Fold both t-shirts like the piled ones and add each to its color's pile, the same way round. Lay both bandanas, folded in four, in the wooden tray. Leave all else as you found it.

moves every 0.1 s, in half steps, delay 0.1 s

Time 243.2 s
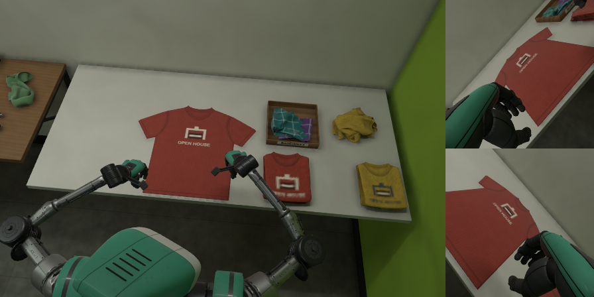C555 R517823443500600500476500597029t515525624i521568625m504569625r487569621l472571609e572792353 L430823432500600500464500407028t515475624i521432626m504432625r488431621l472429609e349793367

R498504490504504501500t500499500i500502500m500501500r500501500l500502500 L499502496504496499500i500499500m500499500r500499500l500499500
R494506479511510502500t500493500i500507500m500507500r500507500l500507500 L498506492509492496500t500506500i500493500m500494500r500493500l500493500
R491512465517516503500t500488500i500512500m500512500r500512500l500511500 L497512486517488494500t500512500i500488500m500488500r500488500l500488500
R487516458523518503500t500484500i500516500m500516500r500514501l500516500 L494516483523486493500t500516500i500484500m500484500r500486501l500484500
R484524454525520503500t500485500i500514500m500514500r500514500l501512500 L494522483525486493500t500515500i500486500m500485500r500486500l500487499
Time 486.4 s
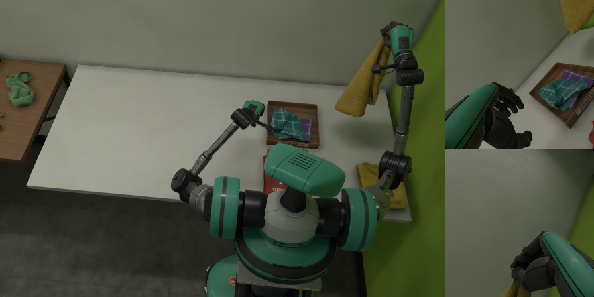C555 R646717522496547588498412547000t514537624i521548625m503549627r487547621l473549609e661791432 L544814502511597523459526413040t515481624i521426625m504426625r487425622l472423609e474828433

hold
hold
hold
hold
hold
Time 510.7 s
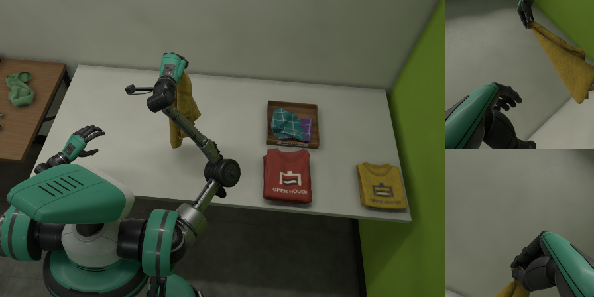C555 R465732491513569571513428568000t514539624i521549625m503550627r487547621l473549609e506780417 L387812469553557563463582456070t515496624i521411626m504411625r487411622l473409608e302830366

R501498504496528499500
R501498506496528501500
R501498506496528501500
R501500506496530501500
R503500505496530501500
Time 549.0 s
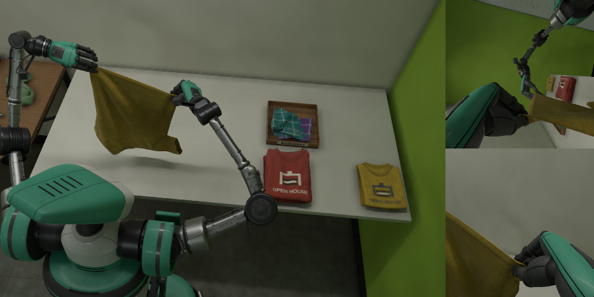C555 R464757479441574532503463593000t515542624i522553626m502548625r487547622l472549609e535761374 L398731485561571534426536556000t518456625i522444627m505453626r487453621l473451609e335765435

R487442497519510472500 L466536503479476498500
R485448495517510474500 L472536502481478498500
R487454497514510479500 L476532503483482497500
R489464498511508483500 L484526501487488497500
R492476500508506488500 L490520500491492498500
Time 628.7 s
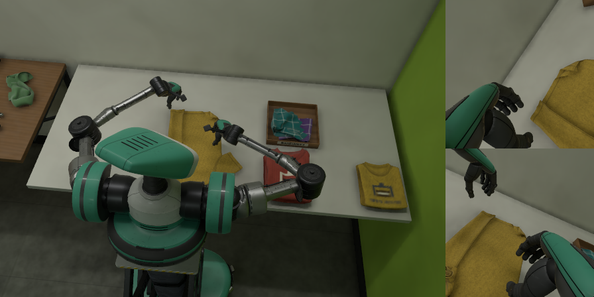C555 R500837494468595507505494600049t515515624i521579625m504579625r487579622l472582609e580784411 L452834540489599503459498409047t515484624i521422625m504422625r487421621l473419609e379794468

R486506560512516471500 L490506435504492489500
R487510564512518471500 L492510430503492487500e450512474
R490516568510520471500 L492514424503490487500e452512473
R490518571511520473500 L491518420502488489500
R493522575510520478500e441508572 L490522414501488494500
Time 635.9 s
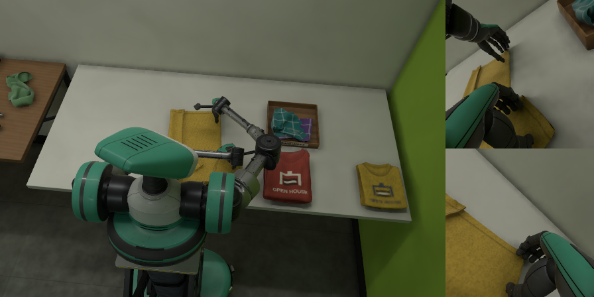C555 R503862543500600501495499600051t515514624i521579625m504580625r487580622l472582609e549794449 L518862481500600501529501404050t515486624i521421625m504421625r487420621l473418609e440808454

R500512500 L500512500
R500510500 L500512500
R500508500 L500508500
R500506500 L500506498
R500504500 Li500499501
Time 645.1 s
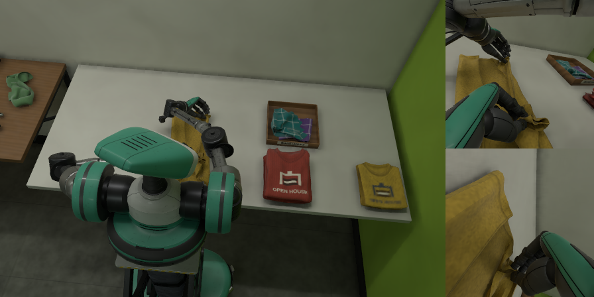C555 R488860544575566493503507600000t514533624i521548625m503548626r487547622l472549609e501798460 L480856479578562493493497400000t513459623i521448626m504446624r487453622l472451609e357818445

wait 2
R500498500
hold
Rt506540481i497478488m502488493 Lt507464480
Rt504529488i498489494m501497496r499507501l498506501 Lt505476488i498514493m500502498r499494501l498494501
Rt501506497i500509500m500515501r499516501l498516501 Lt503501498i499494499m500489501r500486501l498483502
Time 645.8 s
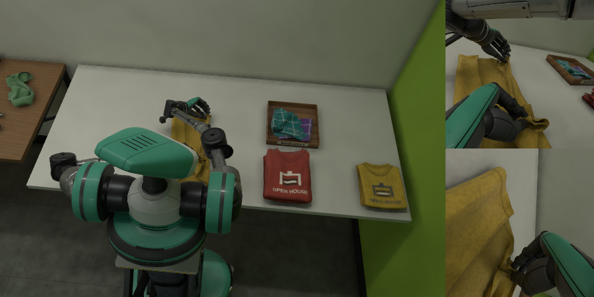C555 R489860544576564493504507600000t514533624i521548625m503548626r487547622l472549609e500799459 L480856479578562493493497400000t513459623i521448626m504446624r487453622l472451609e357819445

Rt501487500i501521501m500526501r499524500l499523500 Lt502519501i500480499m500483501r500478500l500476501
Rt501482501i503523500m501520500r501517500l501517500 Lt503524502i501481500m500484501l501482499
Ri502518500m501513499r502508499l501509499 Li501483499m500489500r501491499l501492499
R500500500t500494501i501508500m500504499r501506499l502506499 Lt500508500i500493500m500495500r500493500l501494499
Rt500499500i500502500 Li500498500m500499500
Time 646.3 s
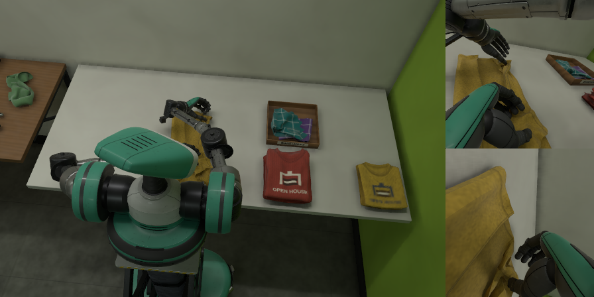C555 R489860544576564493503507600038t515520624i521573625m504573626r487570622l471572610e500799459 L480856479578562493493497400037t515480624i521427625m504427625r487430622l472427610e357819445

Lt500499500r500496500
hold
hold
hold
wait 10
R492482500501500506500t500498500i500501500m500502500r500502500l500503500 L492484500503502504500t500506500i500495500m500495500r500495500l500495500
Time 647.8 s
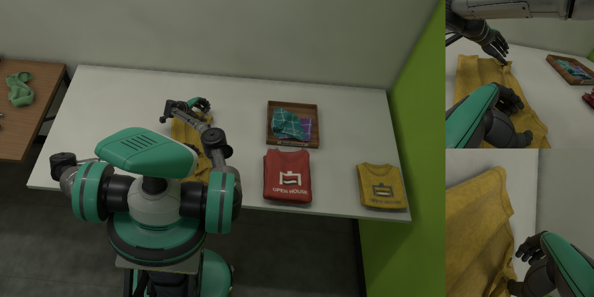C555 R489860544576564493503507600041t515519624i521575625m504575626r488575622l473576609e500799459 L480856479578562493493497400040t515480624i521425625m504426625r488425622l472423609e357819445

R486466501500500512500e524490505 L484468501504502511500t500508500i500492500m500492500r500492500l500493500e489466515
R486452501502500520500i500501500 L482458502506506521500l500494500
R492454500501500524500 L488460502506510527500i500497500l500497500
R500458500503500526500 L498468502505514532500
R508470498501500524500 L508476500505518532500
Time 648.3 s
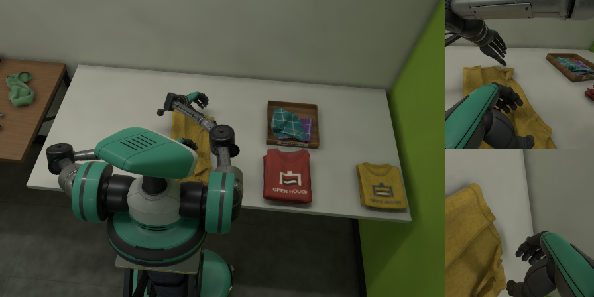C555 R485851544566575494502506600044t515517624i521576625m504577626r488577622l473579609e507796461 L477848480568573492488500401055t515488624i521418625m504418625r488417622l472416610e356811449

R512476500502500520500 L514482499504522530500
R514482499502500518500 L516484499503524526500
R516484499501500516500 L516486499503524524500
R518486498499500515500 L518488500505526523500e534460534
R518488498499500515500 L520490500505528523500
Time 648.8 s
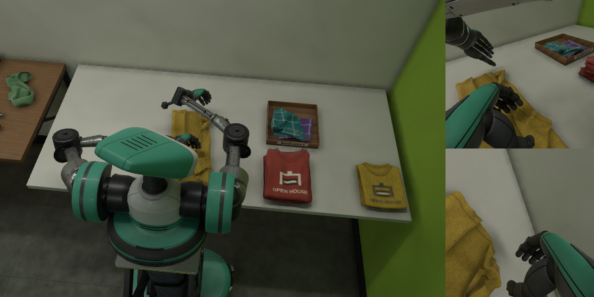C555 R488846544553585496501504600044t515517624i521576625m504577626r488577622l473579609e520793460 L480845479546587483469498405055t515488624i521418625m504418625r488417622l472415610e363802459

R518490498501500514500 L522492499505528522500
R518492498501500514500 L522492499506528519500
R518494498501500514500 L522494499508528519500
R520494498501500514500 L520494498508530517500
R520496498501498516500 L522496497506530517500
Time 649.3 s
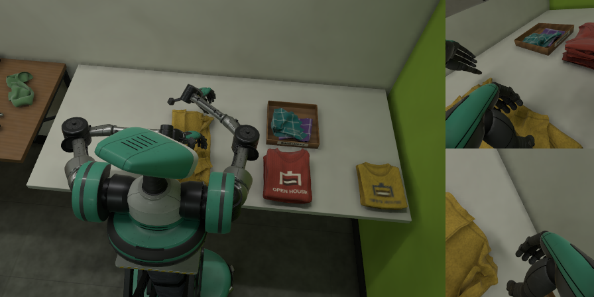C555 R492845543542591496500504600044t515517624i521576625m504577626r488577622l473579609e529793459 L484843479524595480447495415055t515488624i521418625m504418625r488417622l472415610e372794465

R520496498502498518500 L522498497505530515500
R522498497502500520500 L522500497507530515500
R522498497502500520500 L522500497507532513500e533482511
R522500495500498520500 L522502497507532513500e537480511
R522500495502498520500 L522504497507532513500
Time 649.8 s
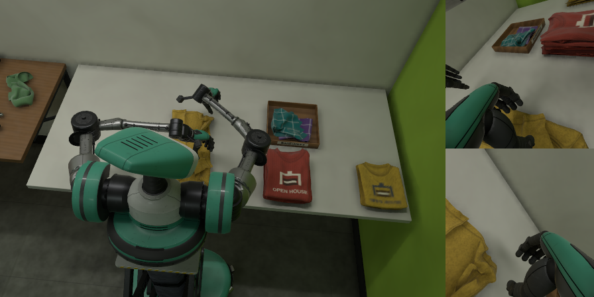C555 R497844543527596498499503600044t515517624i521576625m504577626r488577622l473579609e539795455 L489843479506598480427491433055t515488624i521418625m504418625r488417622l472415610e381789469

R523504495502500520500 L522506495507532513500
R524506497502500520500 L522506495507532513500
R524506497500498520500 L522508497506532511500
R524508497502498520500e534506479 L522510497506532511500
R523508495503498522500 L522512495504532511500
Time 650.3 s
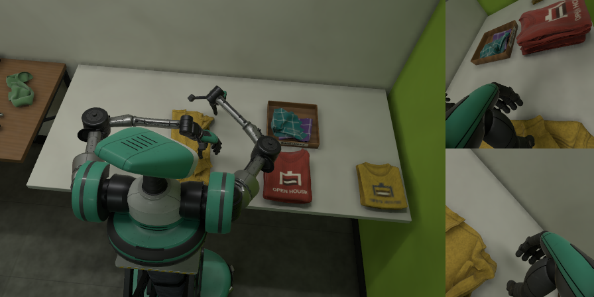C555 R502846542509600499497501600044t515517624i521576625m504577626r488577622l473579609e547798450 L494845478490599486412485456055t515488624i521418625m504418625r488417622l472415610e391786471

R523510495503498522500 L523512495504532511500
R523510495502498520500 L523512495504532509500
R522512495502498518500 L522512495504530509500
R520512496501500516500 L518512496504526507500
R514508497501500514500 L514510497503520505500
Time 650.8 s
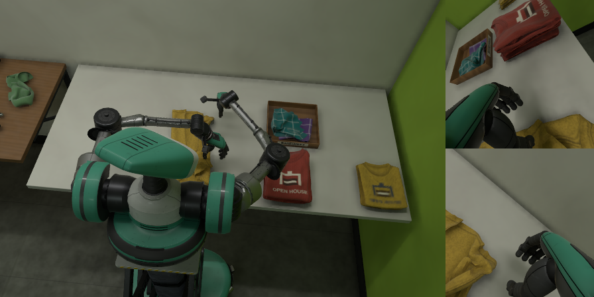C555 R507849541492600501496499600044t515517624i521576625m504577626r488577622l473579609e555800444 L499849477478597494405477481055t515488624i521418625m504418625r488417622l472415610e401787472

R510506498500500510500 L508506498503514504500
L504502499
R502500500 L502500500500502500500
hold
hold
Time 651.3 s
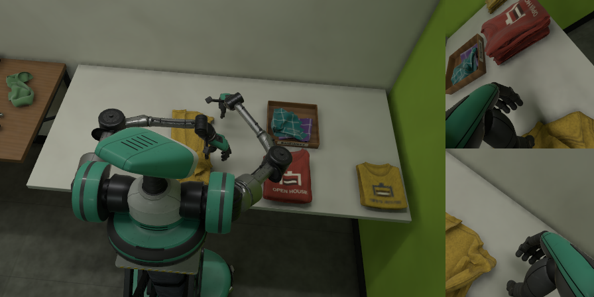C555 R509850540486599501496498600044t515517624i521576625m504577626r488577622l473579609e557801441 L501850477476597497404476489055t515488624i521418625m504418625r488417622l472415610e405788471

R498500498504494499500t500501500m500499500r500498500l500498500
R495500497507488496500t501505500i500497500m500498500
R492500493513480493500t500502500i500498500
R488500492517476494500t500505499i500497499m500498499
R488500492519474494500t500499500i500501500m500499500
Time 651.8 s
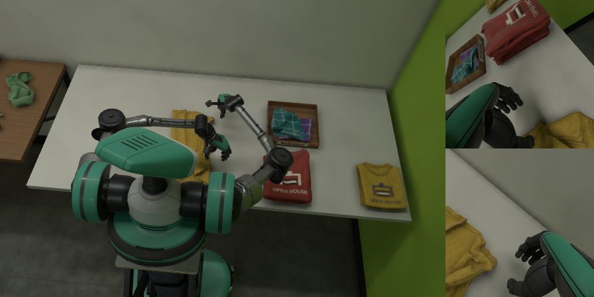C555 R508850540489599506486492599039t515520624i521574625m504575626r488575622l473577609e558802440 L501850477476597497404476489055t515488624i521418625m504418625r488417622l472415610e405788471

R489500494520474496500i500501500
R486502493518472498500
R489504494518472500500e513500485
R489502494518470500500
R491502494517470503500
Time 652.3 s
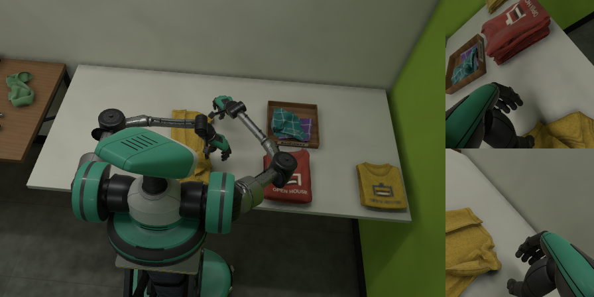C555 R504850539488597520462477590040t515520624i521574625m504574626r488575622l473577609e562803436 L501850477476597497404476489055t515488624i521418625m504418625r488417622l472415610e405788471

R489504494515472505500
R489504496515472505500
R489504496514470507500
R491506498512470510500
R491508498512470510500
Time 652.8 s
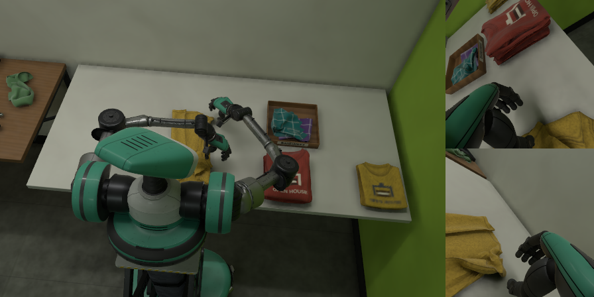C555 R501851538478593528442464574040t515520624i521574625m504574626r488575622l473577609e563805434 L501850477476597497404476489055t515488624i521418625m504418625r488417622l472415610e405788471

R494510499512468510500
R494512499510468510500
R492516500508468511500
R492520500508468511500
R490522500509470512500
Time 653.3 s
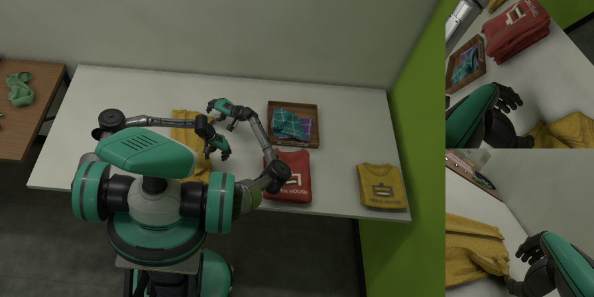C555 R499854538462588527429453552040t515520624i521574625m504574626r488575622l473577609e557814434 L501850477476597497404476489055t515488624i521418625m504418625r488417622l472415610e405788471

R488522500509472512500
R488522500506476509500
R486520503504482507500
R486516503503488505500
R490510500
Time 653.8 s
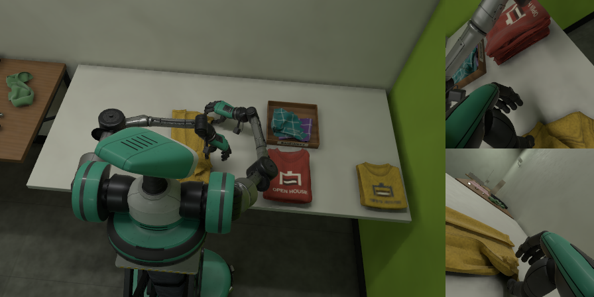C555 R496860538449583523424444534040t515520624i521574625m504574626r488575622l473577609e546818441 L501850477476597497404476489055t515488624i521418625m504418625r488417622l472415610e405788471

hold
hold
hold
Rt500505500i500496500m500494499r500495500l500495500
hold
Ri500496500m500495500r500495500l500495500
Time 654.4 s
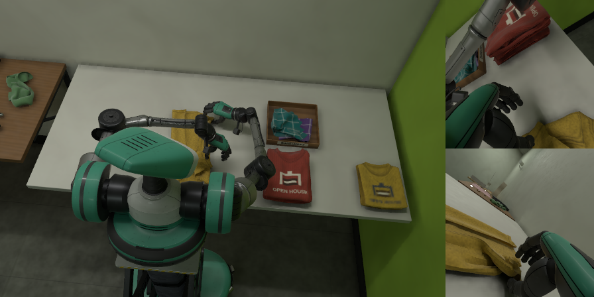C555 R495861538449583522424444533035t515522624i521572625m504571625r488572622l473575609e544819442 L501850477476597497404476489055t515488624i521418625m504418625r488417622l472415610e405788471

Rt500504500i500496500m500496500r500495500l500495500
Ri500496500m500496500r500495500l500495500
Rt500504500i500496500m500495500r500495500l500495500
Rt500504500i500496500m500495500r500495500l500495500
Rt500504500i500496500m500495500r500495500l500495500
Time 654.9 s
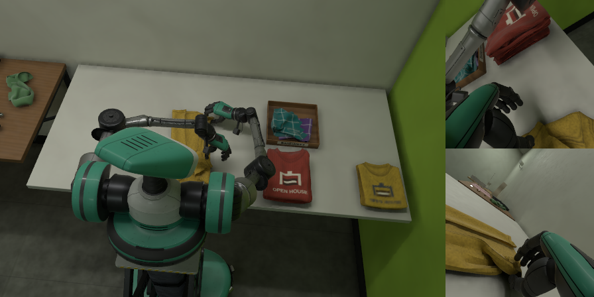C555 R495861538449583523424444533022t515528624i521566625m504564625r488564622l473567609e544819442 L501850477476597497404476489055t515488624i521418625m504418625r488417622l472415610e405788471

Rt500504500i500496500m500495500r500495500l500495500
Rt500504500i500496500m500495500r500495500l500495500
Rt500504500i500496500m500495500r500495500l500495500
Rt500504500i500495500m500495500r500495500l500495500
Rt500504500i500495500m500495500r500495500l500495500
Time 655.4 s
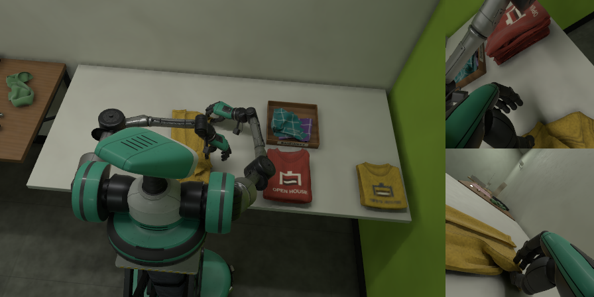C555 R495861538449583523424444533009t515534624i521560625m504556625r488556622l472559609e544819442 L501850477476597497404476489055t515488624i521418625m504418625r488417622l472415610e405788471

Rt500505500i500495500m500495500r500495500l500495500
Rt499505500i500495500m500495500r500494500l500495500
Rt499505500i500495500m500495500r500494500l500495500
Rt500505500i500495500m500496500l500496500
Rt500507499i500494499
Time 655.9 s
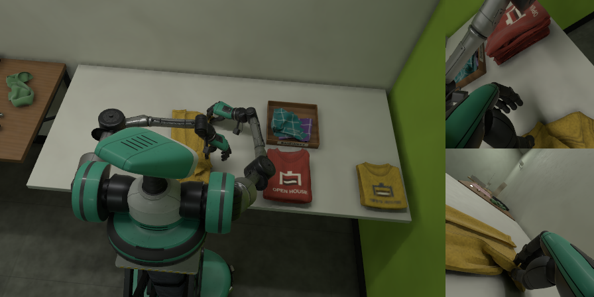C555 R495861538449583523424444533000t515538625i521553626m504550626r487548622l472551609e544819442 L501850477476597497404476489055t515488624i521418625m504418625r488417622l472415610e405788471

Rt500508499i500494498
Rt501518493i499490496m501493496
Rt503533484i498482492m501489494
Rt506543475i497475488m502486492
hold
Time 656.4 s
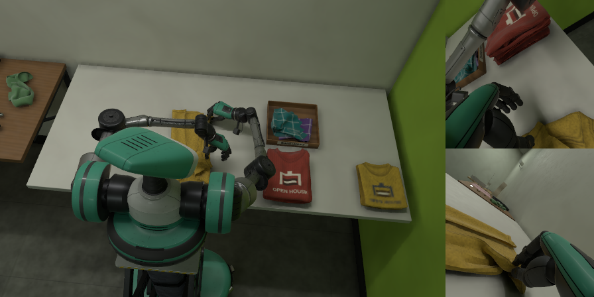C555 R495861538449583522424444533000t514540625i520552626m502548626r488547622l472549609e544819442 L501850477476597497404476489055t515488624i521418625m504418625r488417622l472415610e405788471

Rm503488493
hold
hold
hold
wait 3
L494504499t500505500i500495500m500495500r500495500l500495499
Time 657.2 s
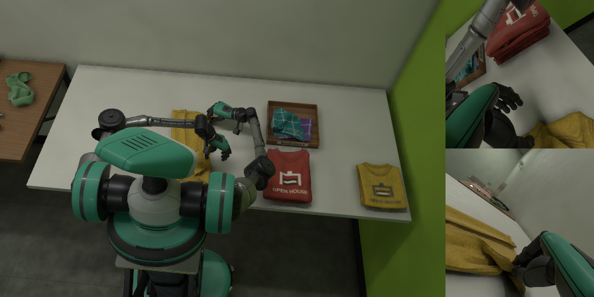C555 R495861538449583523424444533000t515540625i521552626m504548626r488547622l472549609e544819442 L501850477476597497404476489055t515488624i521418625m504418625r488417622l472415610e405788471

L489508498500502500500t500511500i500489500m500490500r500489500l500490498
L483514497500504500500t500515500i500485500m500485500r500486500l500487496e486500501
L481516496500506500500t500513500i500488500m500488500r500488500l500491496
L479518496500506500500l500495498
L478520494500506500500
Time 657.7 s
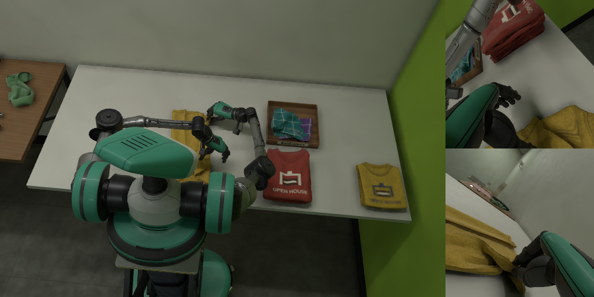C555 R495861538449583523424444533000t515540625i521552626m504548626r488547622l472549609e544819442 L497853477476597498403476492088t515505625i521401626m504402625r488401622l473403606e403788472

L481518496500504500500
L481516496500504500500
L485512497
L489508498500502500500
hold
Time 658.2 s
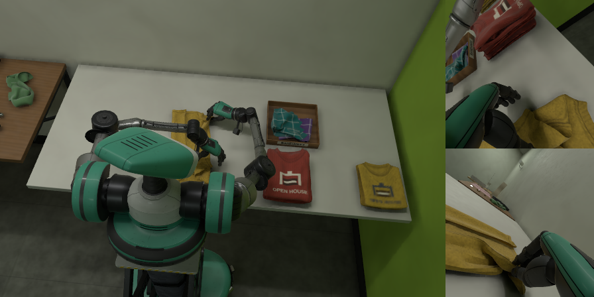C555 R495861538449583523424444533000t515540625i521552626m504548626r488547622l472549609e544819442 L493857476476597499403476495090t515506624i521400626m504401625r488400622l472401605e398790471

hold
hold
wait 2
R504498501500500498500 L492502500
R507496503499502496500 L482504500
R511494506497502495500 L469506500
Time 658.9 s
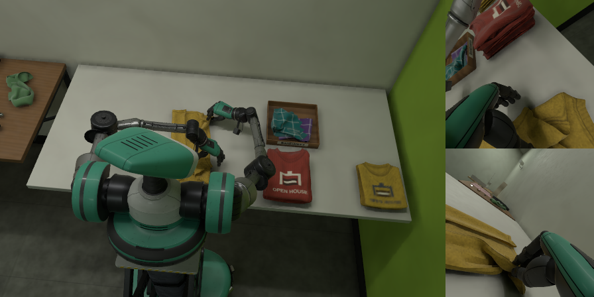C555 R496860539449583522424445533000t515540625i521552626m504548626r488547622l472549609e544819442 L491858476476597499403476495090t515506624i521400626m504401625r488400622l472401605e397791471

R512492508497502495500 L460504502
R514492509497502495500 L455502501
R514494509497504495500 L455500499e458492494
R512492510496504493500 L457498499e460490494
R508492511498502492500 L457496499
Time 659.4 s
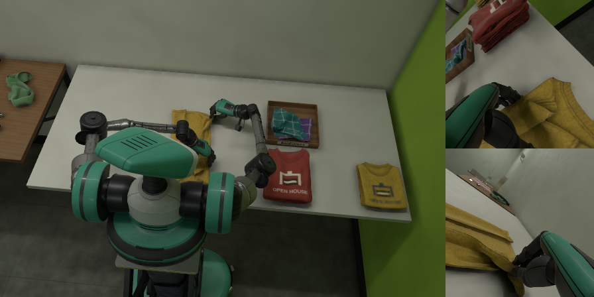C555 R499859541454586521422449537000t515540625i521552626m504548626r488547622l472549609e544816443 L481858476476597499403476495090t515506624i521400626m504401625r488400622l472401605e388790470

R502494510496502491500 L455498499
R498492511496504491500e504482509 L453498500
R496490509496504489500 L455498499
R495490507493504487500 L455498499
R493490506493504485500 L457498499
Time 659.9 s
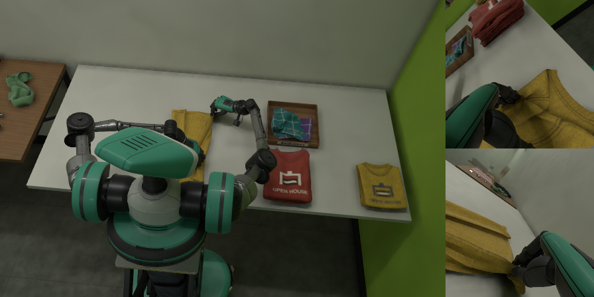C555 R500858543462591519419458540000t515541625i521552626m504548626r488547622l472549609e545812446 L470858476476597499403476495090t515506624i521400626m504401625r488400622l472401605e377789468

R491490506493504485500 L455498499
R489492504493504485500 L455498499
R485490505493504487500 L455498499
R482490504493504487500 L455498499e463490481
R482492504493504485500 L457498499
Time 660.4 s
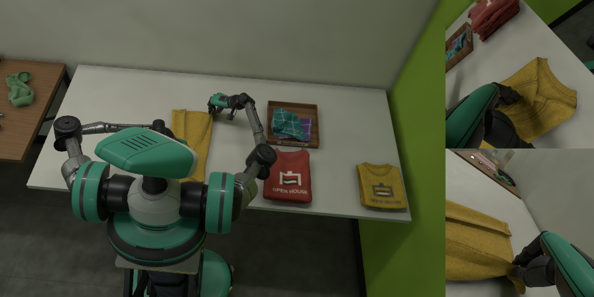C555 R497856544474596514416470546000t515541625i521552626m504548626r488547622l472549609e544808448 L459857476476597499403476495090t515506624i521400626m504401625r488400622l472401605e366789463

R484494501493504485500 L455500499
R486494501491504488500 L455500499
R486494501491504488500 L455500499
R486496503493504487500 L457498499
R488498502494506489500 L459490498
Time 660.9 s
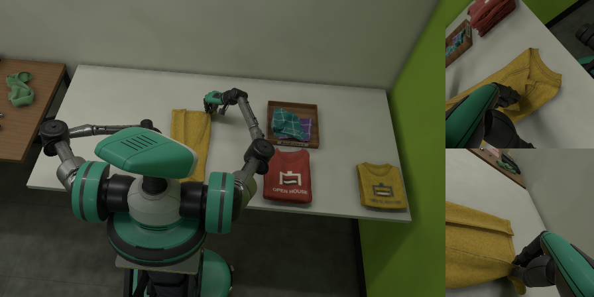C555 R494855545486599508415484551000t515541625i521552626m504548626r488547622l472549609e542803451 L447857475476597499403476495090t515506624i521400626m504401625r488400622l472401605e357787457

R490498500494506489500 L465480499
R492498500496504491500 L473472499
R494498499497504495500 L481472498
R496500501497502496500 L487476499
L493482497
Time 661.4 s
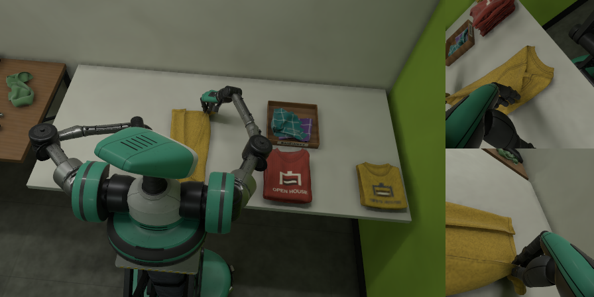C555 R492854545493600504417492555000t515541625i521552626m504548626r488547622l472549609e540800453 L440852475476597499403476495090t515506624i521400626m504401625r488400622l472401605e350785452

R498500500500500498500
hold
hold
hold
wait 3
R498498500499502494500 L496496501500498500500
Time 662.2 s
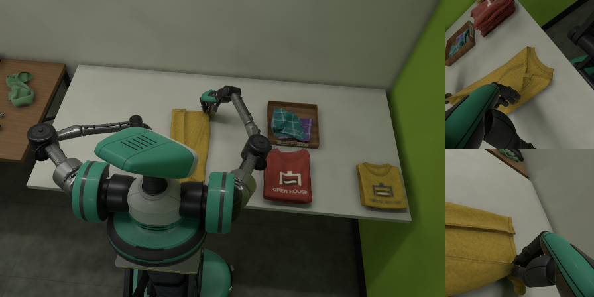C555 R492855545494600504416493555000t515541625i521552626m504548626r488547622l472549609e539800453 L439850475476597499403476495090t515506624i521400626m504401625r488400622l472401605e349785451

R496498501498504488500 L492494502502494498500
R492498500496506480500 L490492502501488494500
R489502498495508475500 L488490502500486492500
R486500501496508472500 L486488503500484492500
R486500501496508470500 L486488501502484491500
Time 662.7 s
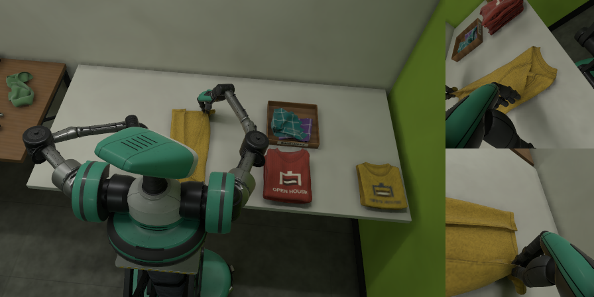C555 R491855545509600501419507558000t515541625i521552626m504548626r488547622l472549609e537797455 L437849475480598497403480487090t515506624i521400626m504401625r488400622l472401605e346785448

R486500501496508470500 L486488501502482491500
R488502500498508470500e465474518 L484486501502482491500
R486504501498510472500 L484486503502482489500e475490468
R486504501500510471500 L484486501502482489500
R484504501500510471500 L482484502504480489500
